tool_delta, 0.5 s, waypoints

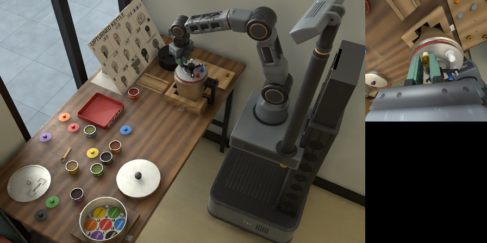R -2 1207 1315, 0 100 0, 78 0 63, 17. Base. Camera 1420, 0 78 62, 100 0 0

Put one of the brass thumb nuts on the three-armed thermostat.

R500500501501500624484 B501500500
